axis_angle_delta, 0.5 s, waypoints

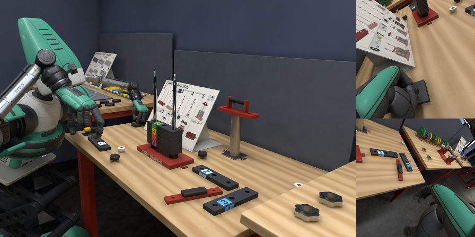R 464 -223 220, -1 0 -100, 100 0 -1, 64, tips 15 7 124, 23 87 126, 6 87 126, -10 40 66, -21 39 60. L 288 584 13, -13 -14 -98, -88 48 5, 0, tips 21 -44 80, 17 -47 124, 6 -44 75, -10 -40 66, -22 -39 60. Base. Camera 933 -958 483, -25 94 -25, 97 26 2

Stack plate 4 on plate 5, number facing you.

right position: 0.0 0.0 0.0; gripper: 6.5; thumb: 0.0 -0.1 0.0; index: 0.0 0.0 0.0; middle: 0.0 0.0 0.0; ring: 0.0 0.1 0.0; little: 0.0 0.0 0.0
left position: 0.2 0.4 3.0; rotation: 0.96 0.28 -0.03 0.1; thumb: 0.0 0.0 0.0; index: -0.1 -0.6 0.1; middle: 0.0 0.0 0.0; ring: 0.0 0.0 0.0; little: 0.0 0.0 0.0
base: 0.0 0.0 0.0
